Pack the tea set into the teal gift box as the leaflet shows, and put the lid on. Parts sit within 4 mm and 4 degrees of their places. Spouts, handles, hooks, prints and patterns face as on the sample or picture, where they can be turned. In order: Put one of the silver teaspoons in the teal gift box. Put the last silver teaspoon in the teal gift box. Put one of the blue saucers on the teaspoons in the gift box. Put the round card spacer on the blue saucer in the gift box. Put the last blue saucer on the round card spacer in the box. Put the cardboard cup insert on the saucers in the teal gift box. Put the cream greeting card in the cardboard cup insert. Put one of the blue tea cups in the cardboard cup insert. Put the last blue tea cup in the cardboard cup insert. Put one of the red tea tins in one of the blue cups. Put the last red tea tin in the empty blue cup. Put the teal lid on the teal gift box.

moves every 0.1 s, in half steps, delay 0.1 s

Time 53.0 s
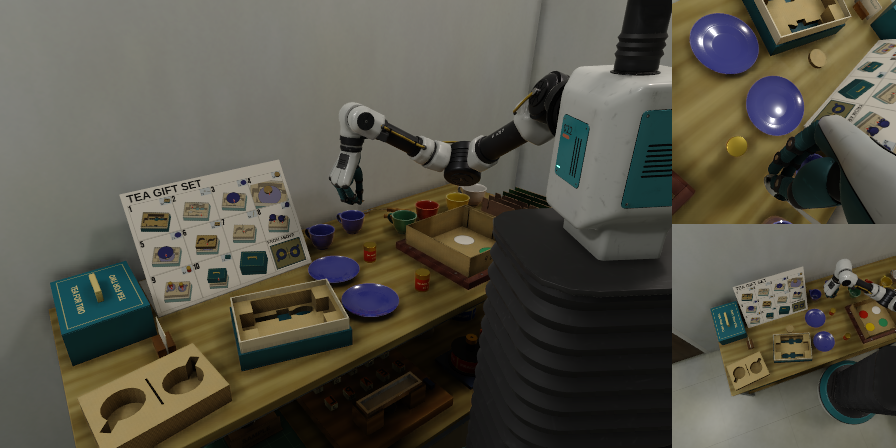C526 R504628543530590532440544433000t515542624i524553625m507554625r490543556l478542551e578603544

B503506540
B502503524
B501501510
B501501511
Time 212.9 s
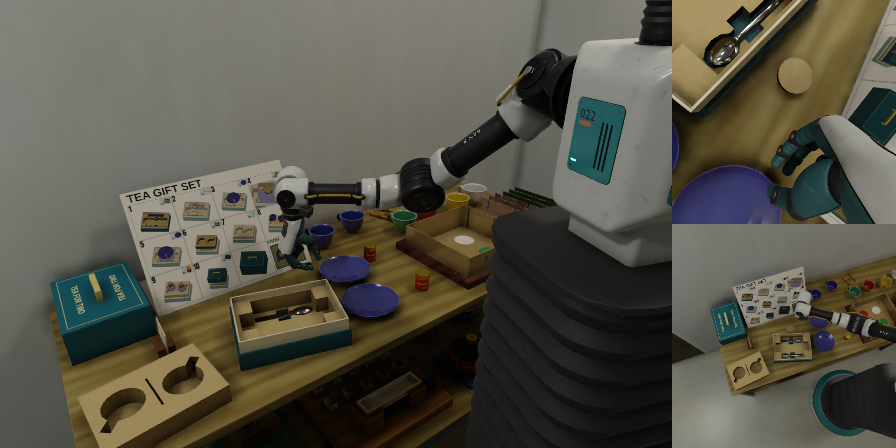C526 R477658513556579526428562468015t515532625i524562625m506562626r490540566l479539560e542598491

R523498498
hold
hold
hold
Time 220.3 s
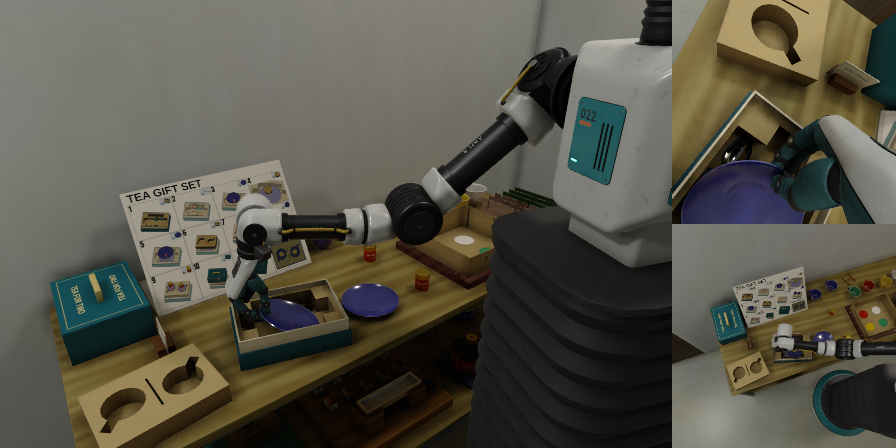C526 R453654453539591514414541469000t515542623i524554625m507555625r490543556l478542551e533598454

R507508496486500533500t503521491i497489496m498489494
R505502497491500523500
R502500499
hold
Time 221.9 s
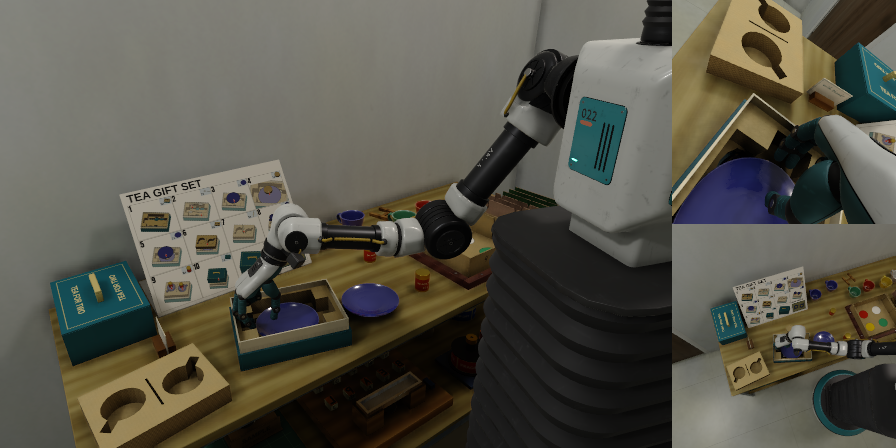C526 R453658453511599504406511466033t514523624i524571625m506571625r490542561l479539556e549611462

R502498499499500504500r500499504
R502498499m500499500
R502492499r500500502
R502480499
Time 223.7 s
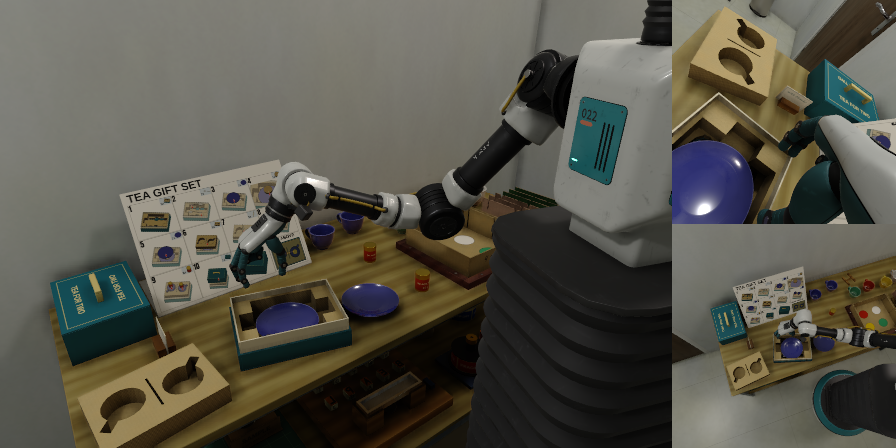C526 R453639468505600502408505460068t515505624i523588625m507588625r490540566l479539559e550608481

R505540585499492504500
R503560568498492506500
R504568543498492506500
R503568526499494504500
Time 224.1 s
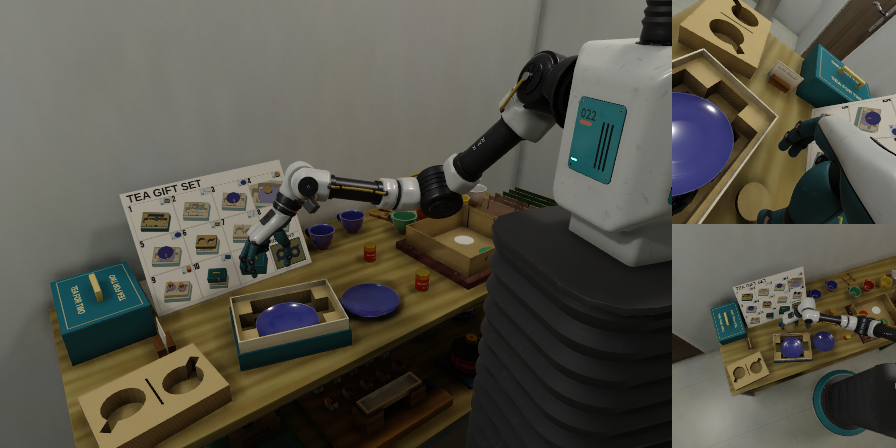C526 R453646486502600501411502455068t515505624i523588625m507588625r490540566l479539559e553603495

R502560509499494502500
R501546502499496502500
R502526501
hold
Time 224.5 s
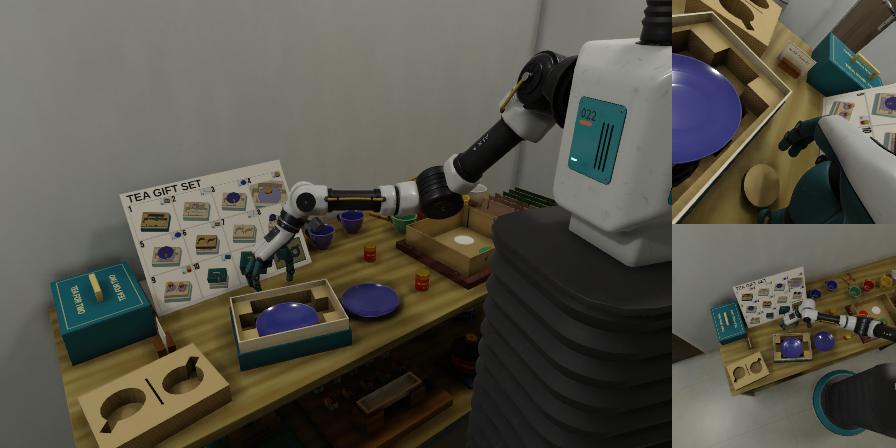C526 R453659489500600500413500451068t515505624i523588625m507588625r490540566l479539559e552604494

hold
hold
R503514497
R503530497
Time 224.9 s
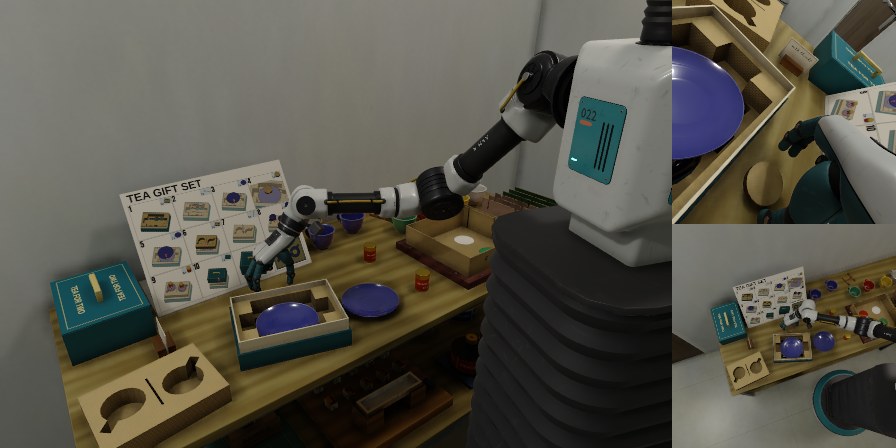C526 R453661490500600500413500451068t515505624i523588625m507588625r490540566l479539559e553604494

R503536497
R501526498
R501514498
hold
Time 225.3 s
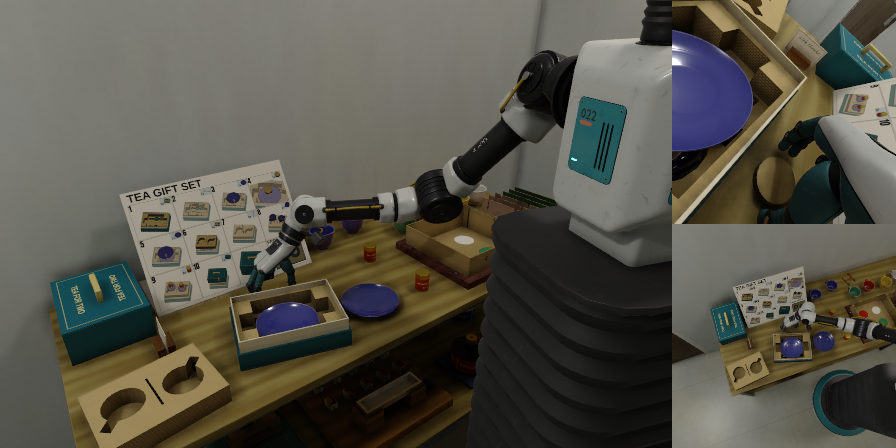C526 R454668489500600500413500451068t515505624i523588625m507588625r490540566l479539559e551605491

hold
hold
Rt500507500i500495500m500495500
hold
Rt500506500i500495500m500495500
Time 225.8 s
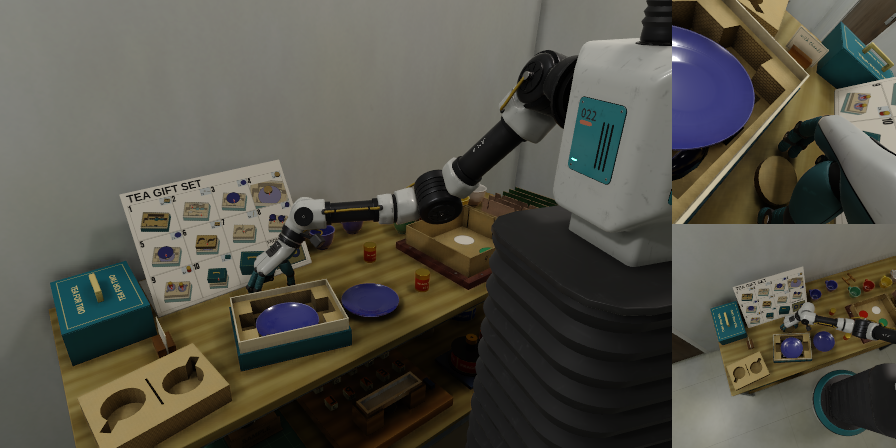C526 R453668489500600500413500451061t515509624i523585625m507586625r490540566l479539559e551605490

Rt500505500i500495500m500495500
Rt500504500i500495500m500495500
Rt500504500i500495500m500495500
Rt500504500i500495500m500495500
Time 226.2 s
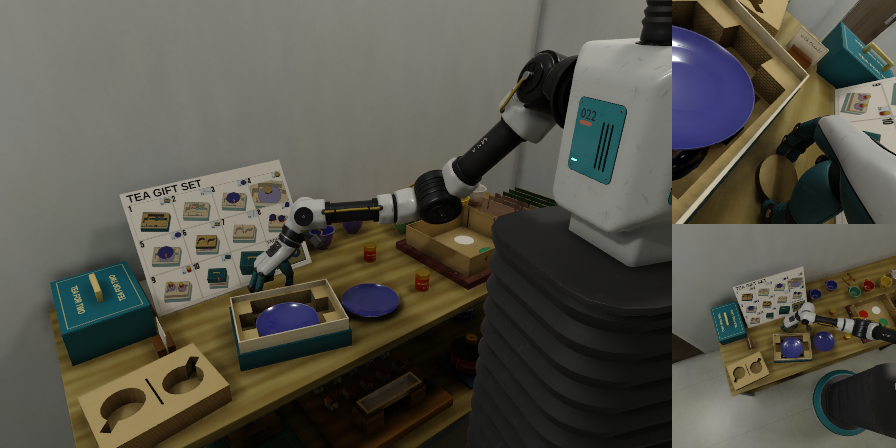C526 R453668489500600500413500451050t515514624i523579625m507579625r490540566l479539559e551605490

Rt500499500i501500500m499500500
Rt500504500i500499500m500499500r500500499
Rt500506500r500500497l500501498
R502496499i500497500m500497500l501500497
Rt500506499i500496499m500496499r500500497l501500497
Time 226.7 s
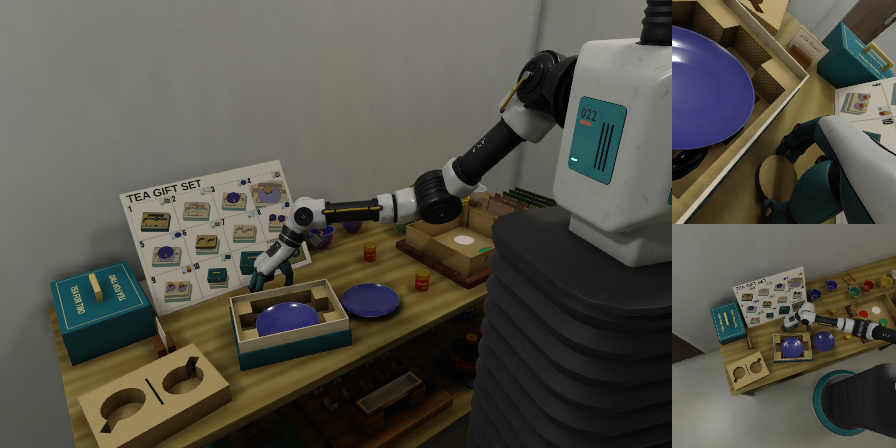C526 R453668489500600500413500451048t515515625i524578626m506579625r490540564l479539558e551605490

Ri500495499r500500497l500500498
Rl500501498
Ri499497500r500501498
R502494499
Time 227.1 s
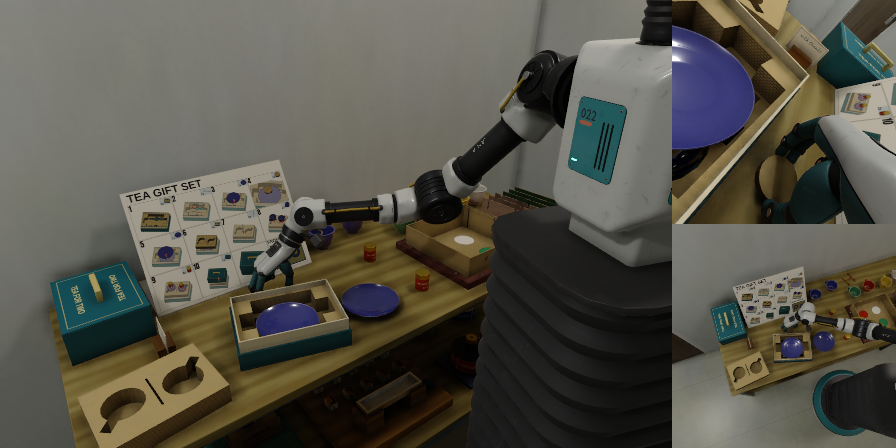C526 R454668489500600500413500451047t515515624i524577625m506577625r490540561l479540555e551605490

R502480499t501507500r500501498l500501499
R502466499500502500500
R502450499500508500500
R503440497500514500500
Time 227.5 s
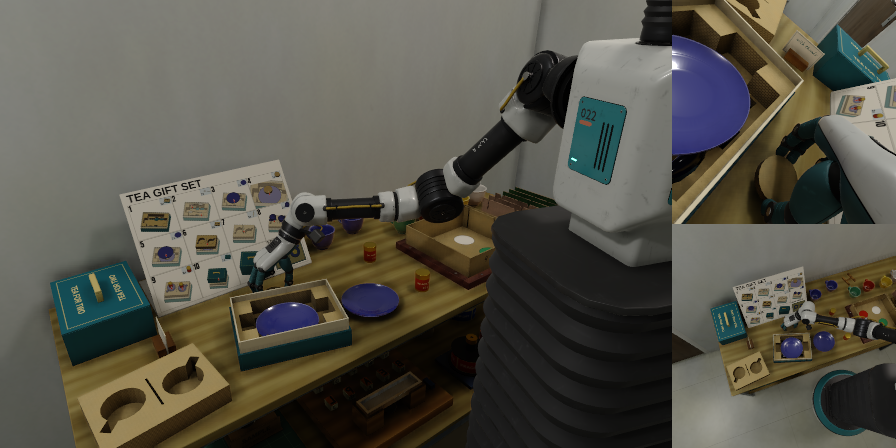C526 R454664489500600500412500452047t515515625i523577625m506577625r490541559l479541554e552605492

R504426493500520500500
R506414487500526500500
R512400474500530500500
R518396459500532500500
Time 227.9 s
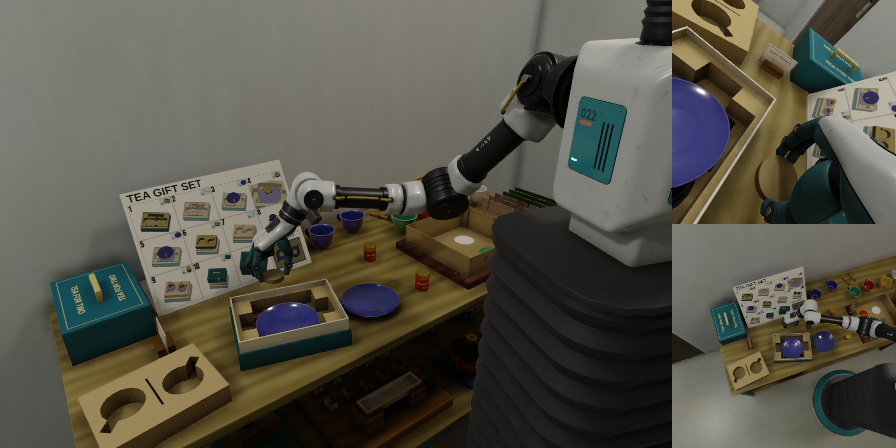C526 R454649488500600500406500466047t515515625i523577625m506577625r490541559l479541554e556605496

R527410435500534500500
R537438415500536500500
R543476400500536500500
R544508398500534500500
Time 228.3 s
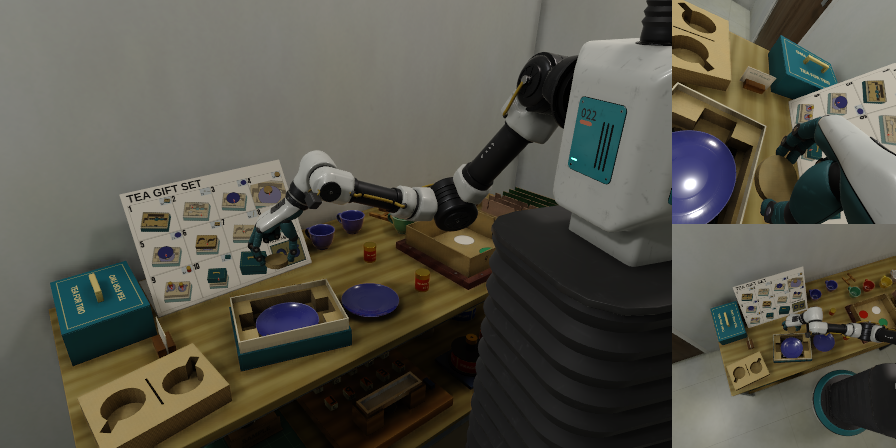C526 R460633474499600500400499490047t515515625i523577625m506577625r490541559l479541554e559609490

R536540412499532498500
R527558437499528498500
R516564465500524500500
R509558484502518501500
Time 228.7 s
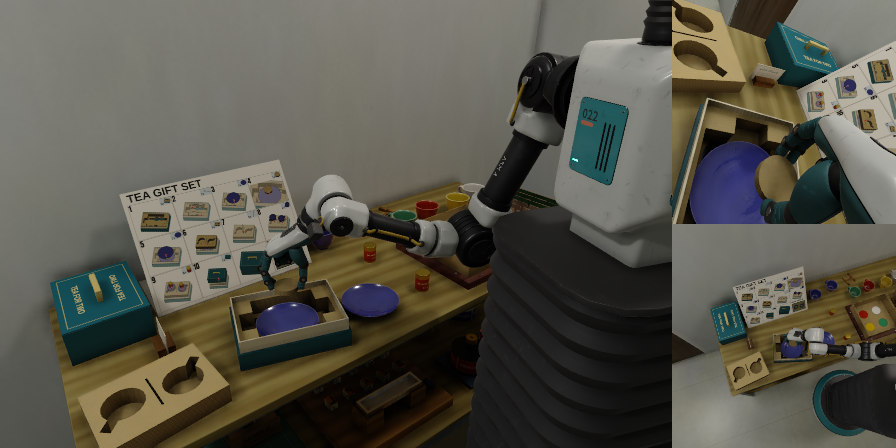C526 R466642458500600499401500512047t516515625i523577625m506577625r490541559l479541554e565618466

R504536493500510500500
hold
hold
R501496498
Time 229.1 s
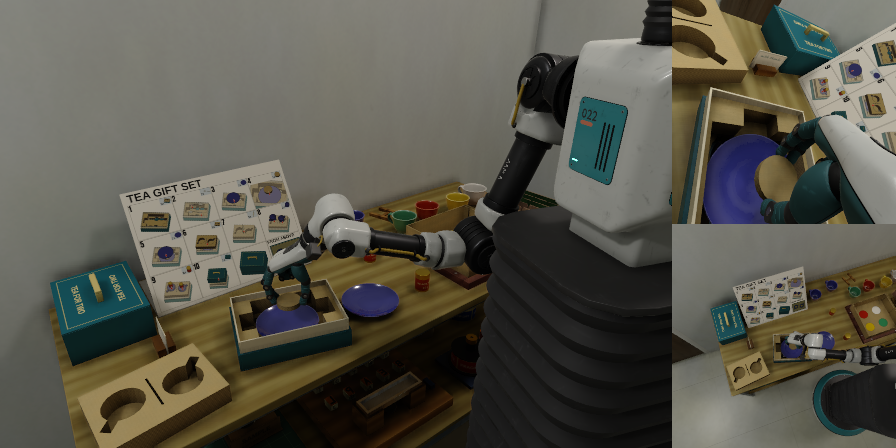C526 R467649457500600499402500518047t516515625i523577625m506577625r490541559l479541554e569620461

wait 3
R500496500t499507499i501497500r499501500
hold
hold
R501498498
hold
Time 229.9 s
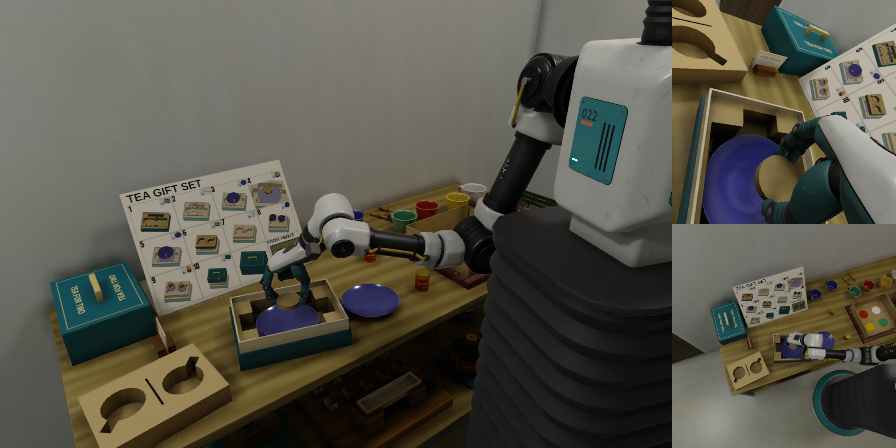C526 R467649458500600499402500518047t515515624i525577626m506578625r490542559l478541554e568619461

hold
R502516499
R502536499498502499500t501506500m499497500
R504546499
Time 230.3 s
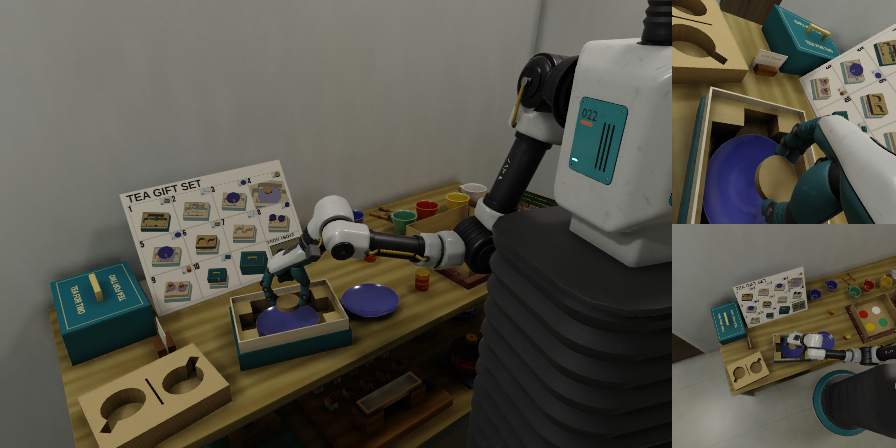C526 R467651457500600499402500518047t514515624i525577626m506578625r490542559l478541554e568619461

R502538499
R502532499
R502528499
R502522499
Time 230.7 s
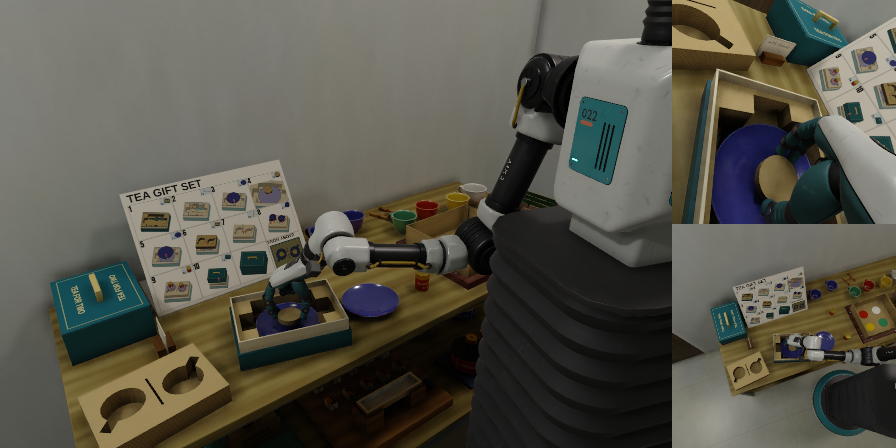C526 R467659458500600499402500519047t515515625i525577626m506578625r490542559l478541554e570620461

R502516499
R502508499
hold
R502502499
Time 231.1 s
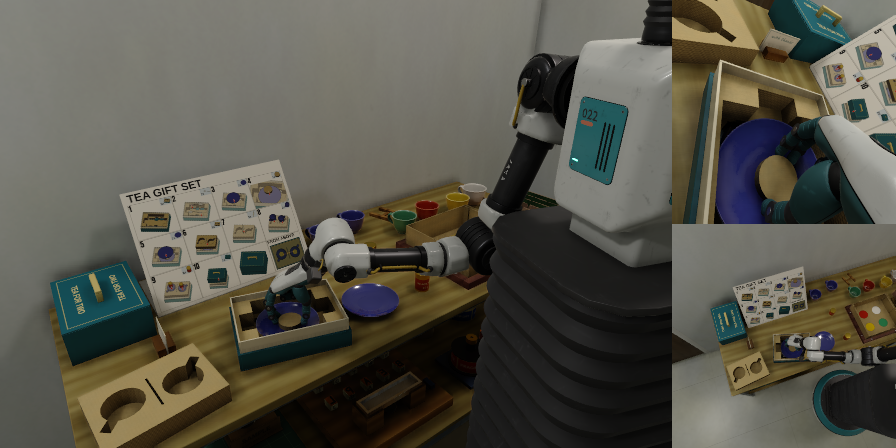C526 R467662458500600499402500519047t515515625i525577626m506578625r490542559l478541554e571620461

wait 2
R502500499t501503500i499498500m500498500
R502498499t500501500i500500501m500499500
R502496499t500498500i500502500m500502500
R502492499t500495500i500504500m500504500
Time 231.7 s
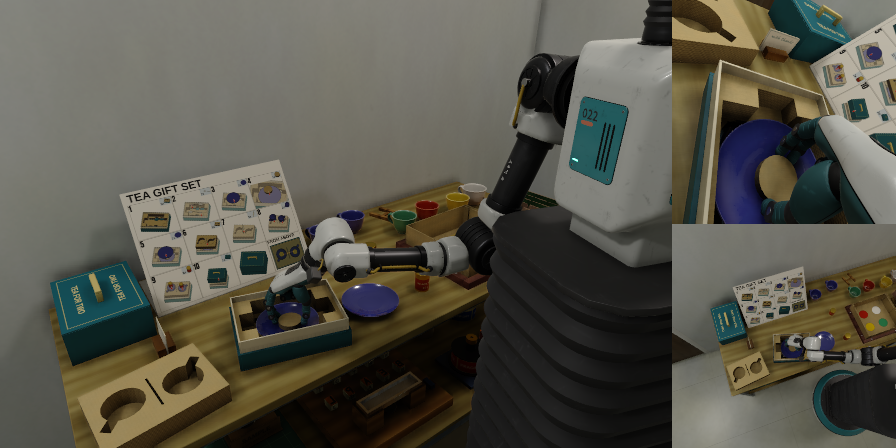C526 R467662458500600498402500519048t515515625i524578626m506578626r490542559l478541554e570620461

R502486499t500492500i500508499m500508500r500500502l500500501
R501482498m500506500
R501486498t500497500i500503500l500500502
Ri499500500r500500502
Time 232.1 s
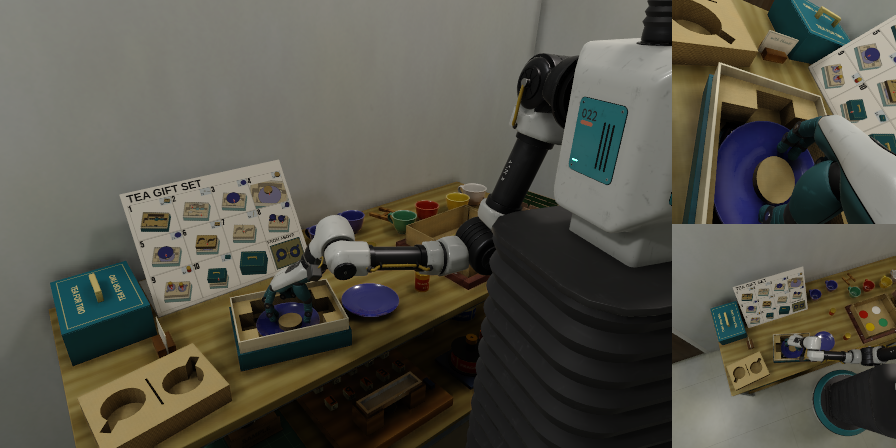C526 R467660458500600499402500519062t515508625i524585626m506585626r490542561l478541555e571620461

Rl500500502
Rm501500500r500500502
Rr500500502l500500502
R502478499499502498500t500510500i500489500m500488500r500499503l501498503
R502446501498506491500
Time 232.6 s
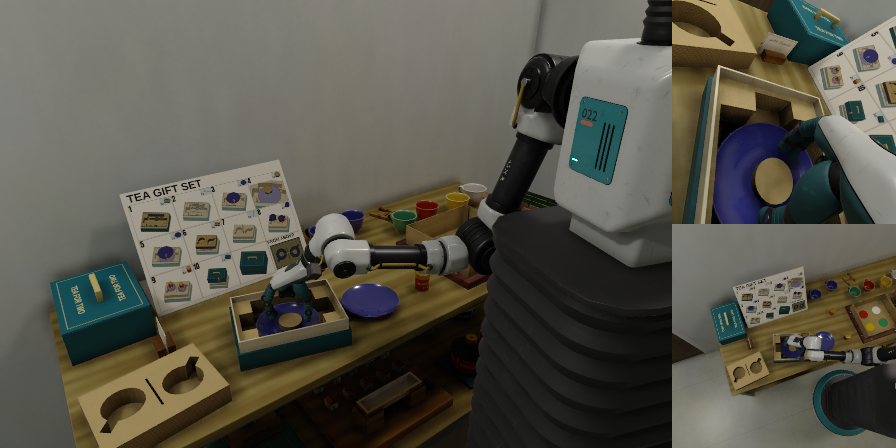C526 R467660458500600499402500519063t515508625i524585626m507586626r490542563l478541557e570620461

R507416510496510484500t500510500i500488500m500487500r500499502
R518406524496514478500t500510500i500487500m500487500
R532412540493518473500t500510500i500488500m500488500
R547428559491518473500t500511499i500494499m500493499
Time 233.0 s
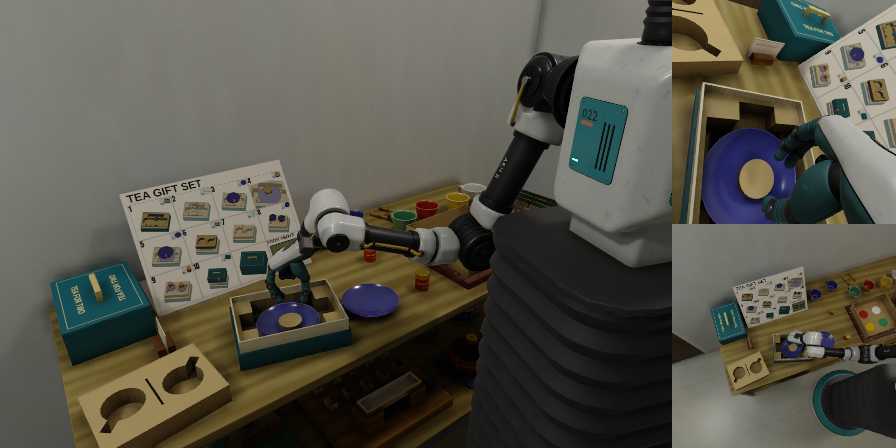C526 R469646460509599496404510525035t515520625i524570626m506570626r490540566l479539560e565618463

R560452574491518473500t500503499i500497499m500497499
R567472580491518473500t500505498i500496499m500496498r500500497l500501498
R568494582491518473500t500500499i500501500m500499500r500500499l501500500
R570510583489518472500t500504500i500499500m500498500r500500499l501500499
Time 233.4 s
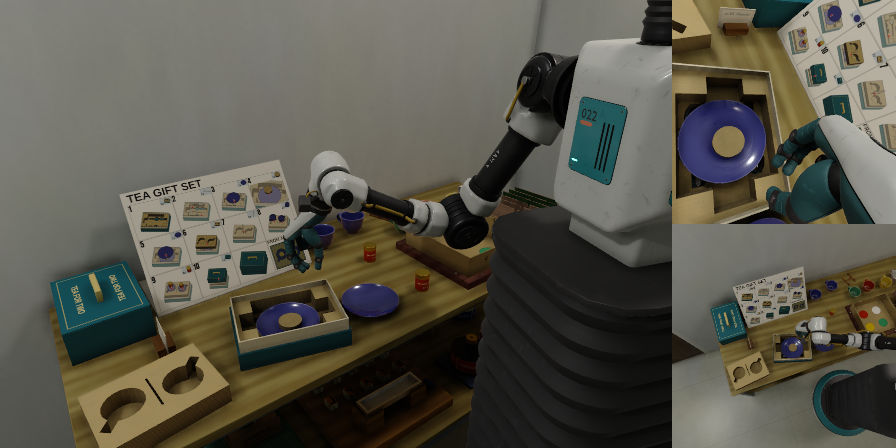C526 R480636473526596487411529536018t515529624i524562625m506562625r490540565l478539559e563614482

R564530575487518473500t500503500m500499500r500501498l500500498
R558550567487518473500r500500497l500500497
R541564551488516478500t500500501i500501501m500502501r500500502l500500502
R527572535489514480500t500501500i499500500m500501500r500500502l500500502
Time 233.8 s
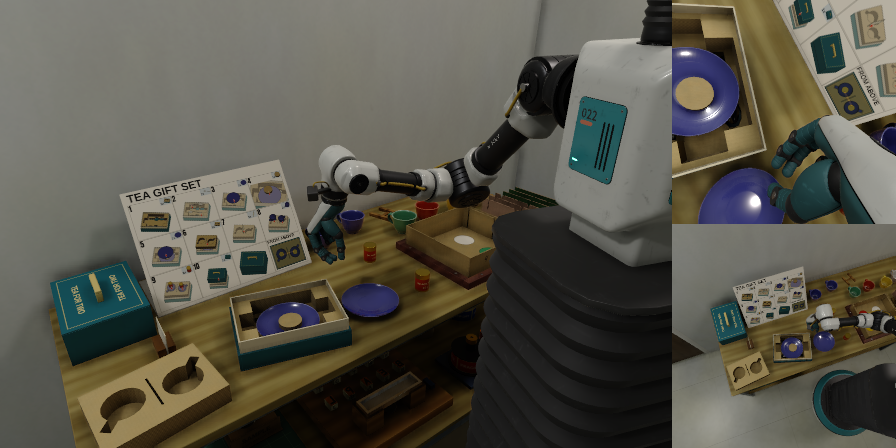C526 R494642488541588476423548543013t515532623i524561625m506560625r490541563l479539557e571602509

R514566517490512485500t500499500i500501500m500502500r500500502
R507558506491510487500t500499500m500501500r500500501l500500501
R502540501495506490500
R500518500
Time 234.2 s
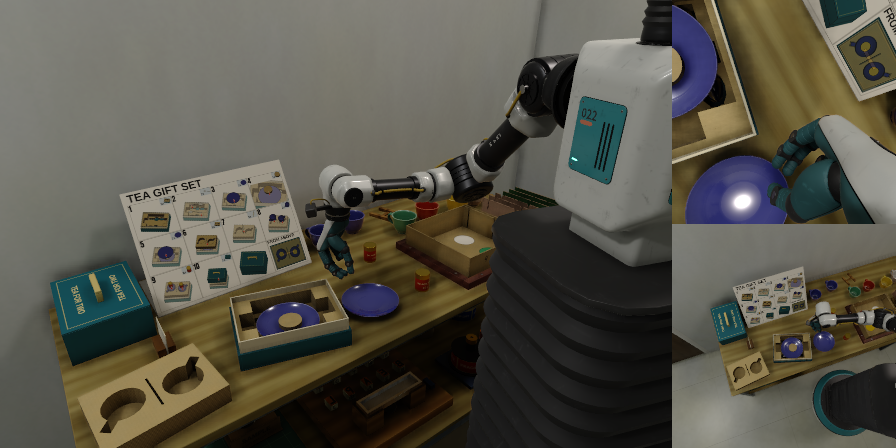C526 R498655493549580465434560545015t515532624i523562625m506562625r490540565l478539559e572602510

hold
hold
hold
R503514497
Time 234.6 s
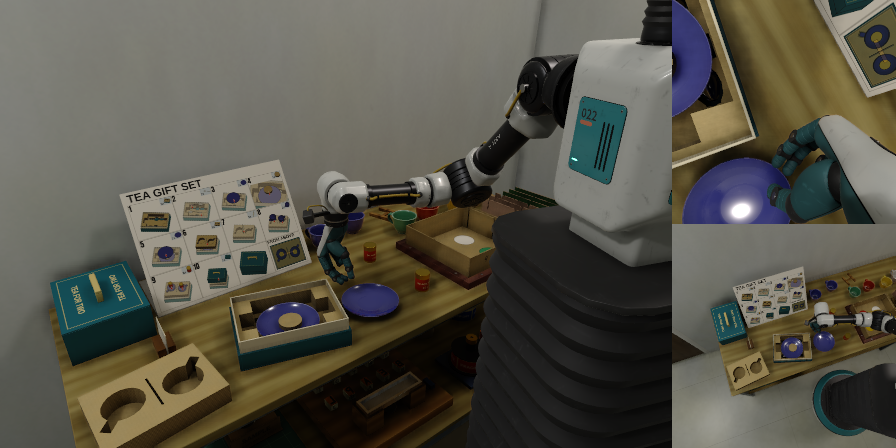C526 R498658493550579464436562545016t515531624i524562625m506562625r490540566l478539560e571603508

R503532497
R506538495502502501500
R506530493
R511520491
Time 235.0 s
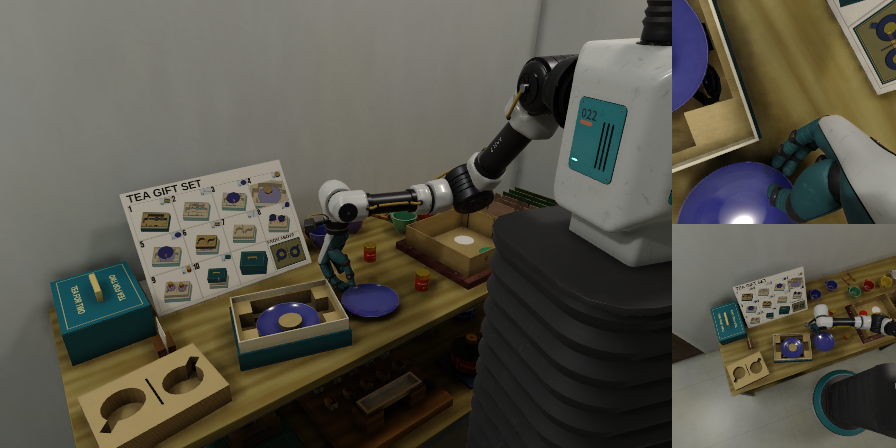C526 R499664493550579464436561546016t515531624i524562625m506562625r490540566l478539560e572606505

R513512489
R511504491
hold
hold
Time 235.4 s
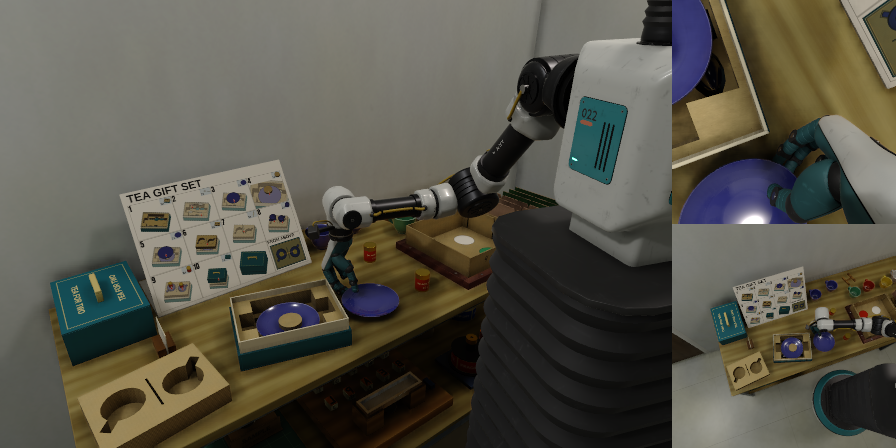C526 R501667492549579464436561547016t515531624i524563625m506562625r490540566l478539560e574607503

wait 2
Rt500504500i500496500m500496500
hold
Ri500496500m500495500
Rt500503500i500495500m500495500
Rt500503500i500495500m500495500
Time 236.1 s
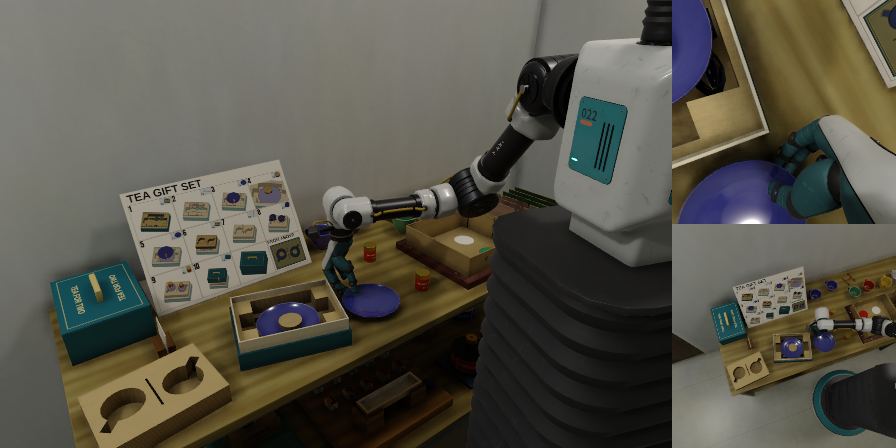C526 R501667492550579464436561547008t515535624i524559625m506558625r490540566l478539560e574607503

Ri500495500m500501500
Rt500503501i500495500
Rt500504499i499497499m500496499
Rt501513495i498494497m499491497r500500498l501501498
